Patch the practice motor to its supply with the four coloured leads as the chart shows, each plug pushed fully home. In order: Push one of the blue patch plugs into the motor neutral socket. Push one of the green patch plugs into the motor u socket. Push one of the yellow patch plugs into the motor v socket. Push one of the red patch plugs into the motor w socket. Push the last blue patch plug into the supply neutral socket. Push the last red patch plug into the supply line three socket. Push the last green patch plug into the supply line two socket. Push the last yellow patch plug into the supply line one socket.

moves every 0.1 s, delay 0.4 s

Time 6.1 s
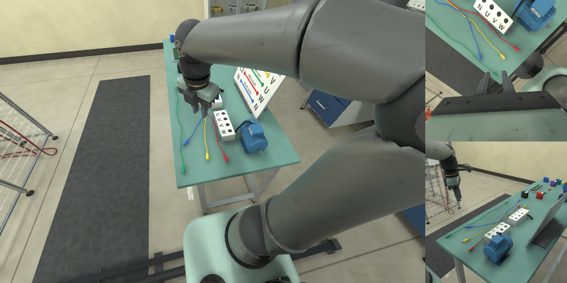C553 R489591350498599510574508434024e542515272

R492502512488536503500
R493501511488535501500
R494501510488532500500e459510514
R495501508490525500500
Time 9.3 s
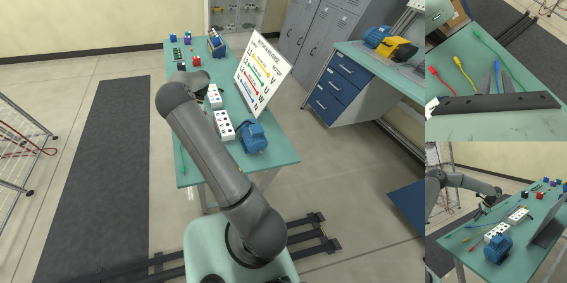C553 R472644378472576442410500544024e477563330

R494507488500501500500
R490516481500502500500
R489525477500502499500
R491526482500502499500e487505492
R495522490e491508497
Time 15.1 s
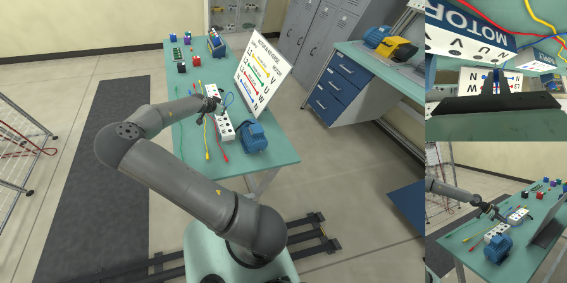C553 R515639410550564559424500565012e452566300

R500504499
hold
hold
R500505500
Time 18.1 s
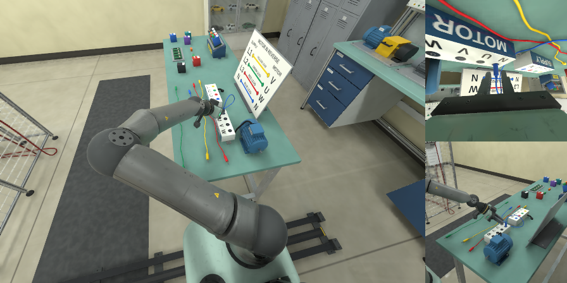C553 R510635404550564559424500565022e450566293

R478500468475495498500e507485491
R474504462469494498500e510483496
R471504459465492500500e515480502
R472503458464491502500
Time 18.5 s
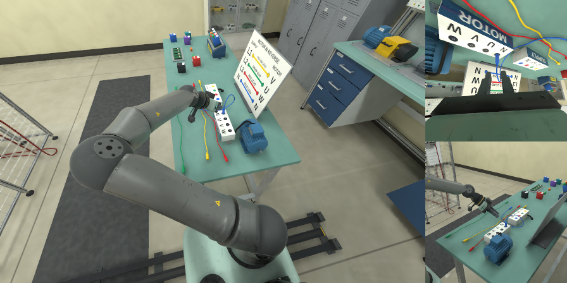C553 R505627398550571549422511562027e451560286

R472503458465490505500
R470502458465489508500
R470500457466489510500
R470500458467489512500e515490517
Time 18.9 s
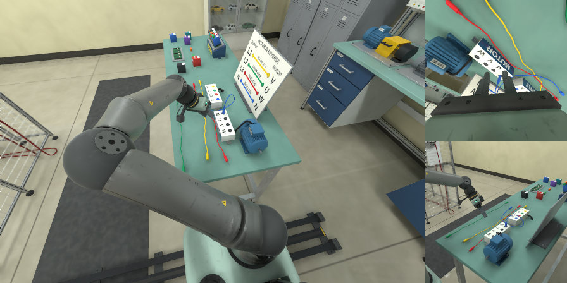C553 R492628378545589511415539536028e457551285

R469500458467489515500e513494518
R470502459469490517500e512496519
R473508463473491517500e507500518
R476517468477493516500
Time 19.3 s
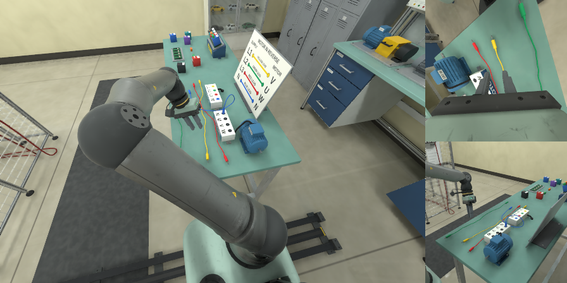C553 R480628362534591477407536505028e465544291

R482528477483495512500
R489534485489497508500
R494529493495499504500
R498518498
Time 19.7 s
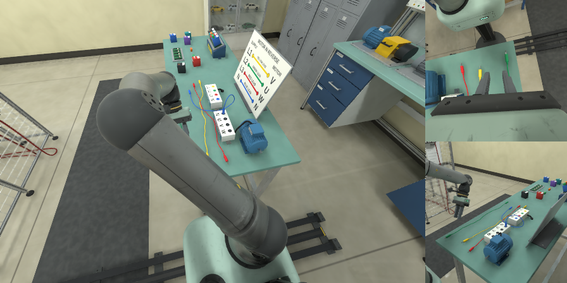C553 R468632346518581445402510482028e468544298

R500508500500501501500
hold
hold
hold
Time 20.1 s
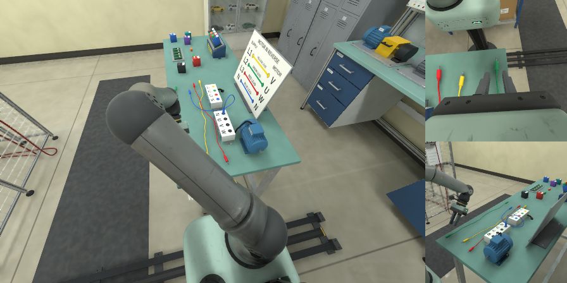C553 R465644342514577437402501479028e465550303

R501503494
R503508487500501500500e497500493
R505517480
R505525476500502500500
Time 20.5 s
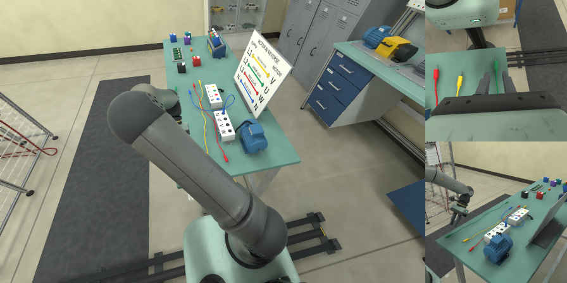C553 R465644342513577437402500479028e465550303

R504526480
R503522489
R501514496
R500507498
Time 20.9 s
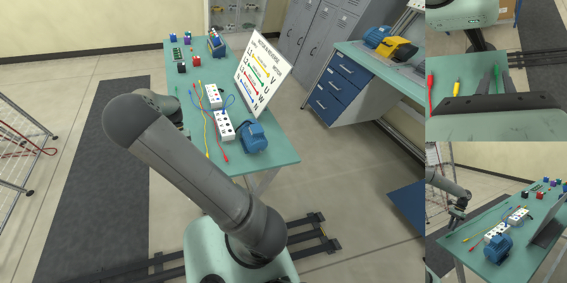C553 R467652333512577437402500482028e464550300

hold
R500501500
R500501500500500500472
hold
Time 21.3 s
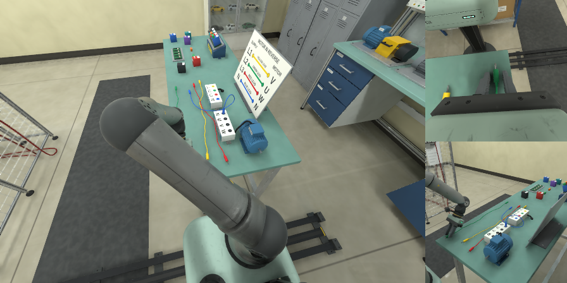C553 R468658331512577437402500482028e462552301

hold
R500501500
hold
hold
R500494500
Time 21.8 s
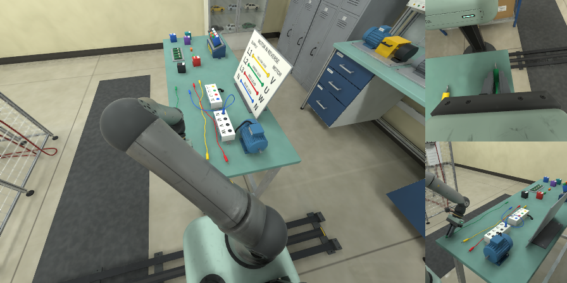C553 R468658331512577437402500482012e462552301

R500484500e504491493
R501470499e509483488
R503462496e514477485
R511465489e518474483
R519473481e520474481
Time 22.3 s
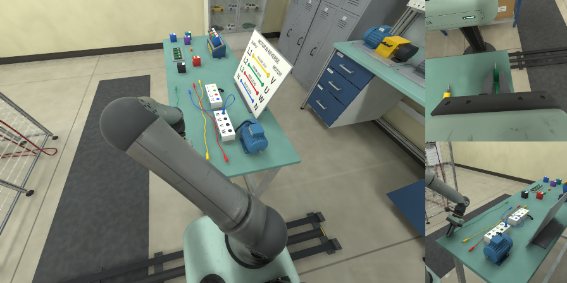C553 R468653331512577437402500482012e463550300

R529479473500500499500e525472478
R534481468502501498500e530469474
R533479475506502495500e534469470
R529477489511503491500
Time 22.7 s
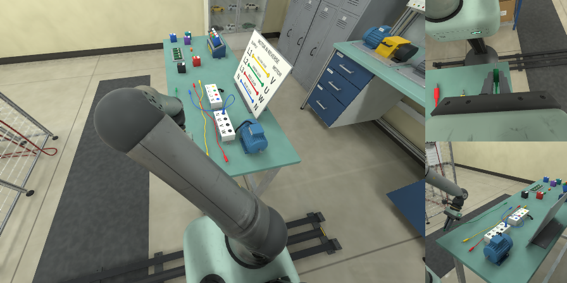C553 R472640326511577437402500482012e471539292

R524485512517505487500
R520495533522507484500
R518501550526509483500e483508490
R520502560529510484500e473515493
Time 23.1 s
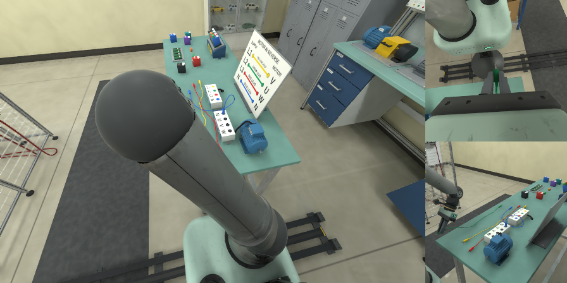C553 R486631316515582444401508485012e486526279

R522501565531510486500e470518496
R522500566532510488500
R521499565533510490500
R520498565534510492500
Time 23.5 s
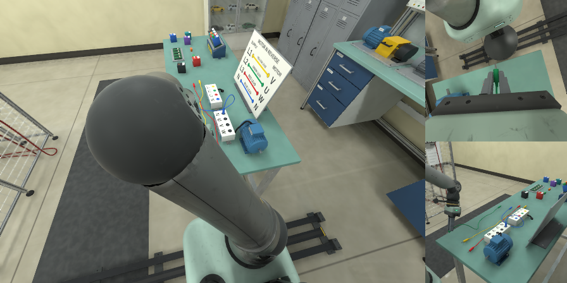C553 R495630335530591473406533506012e481528275

R520498566535510494500
R520497566535509496500
R520496563534507499500
R518497558532506501500
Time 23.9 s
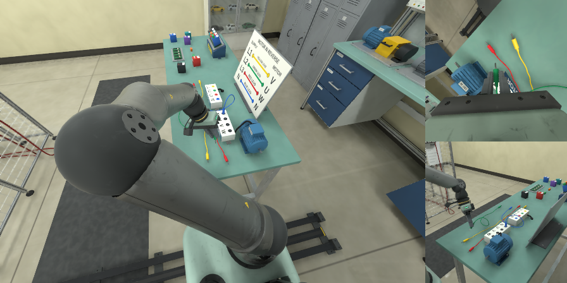C553 R506630366545588516416535542012e469537276

R515502548527504501500
R510507536520503501500
R506516521512501501500
R502524510506500501500
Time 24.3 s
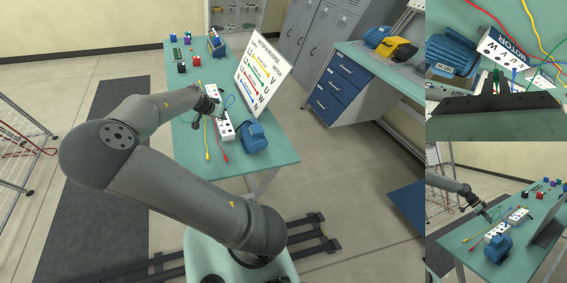C553 R515629392550572549423511563012e458549284

R501522503
R500514501
R500507500
hold
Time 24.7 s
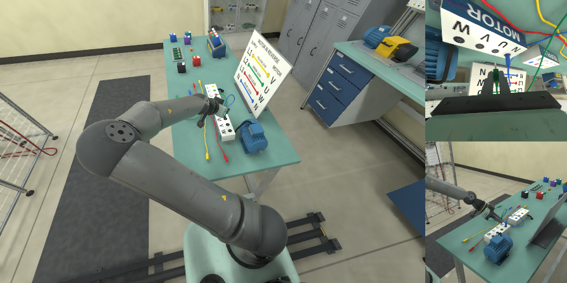C553 R517635400550564558424500565012e455557292

hold
hold
R500503500
R500505500
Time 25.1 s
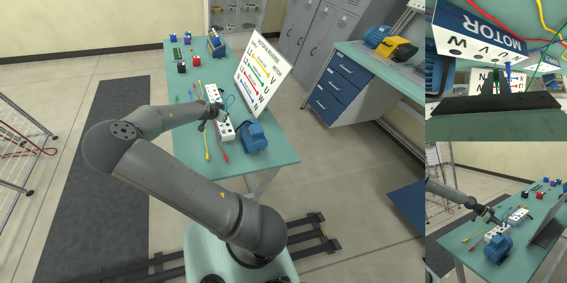C553 R517639400550564559424500565012e454558293

R500506500
R500506500
hold
hold
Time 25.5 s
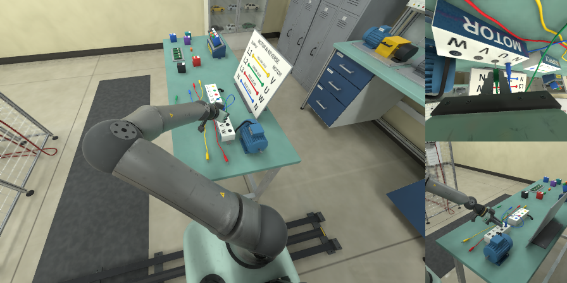C553 R517640400550564559424500565012e454559294

hold
R499505500
R499510500
R499512500
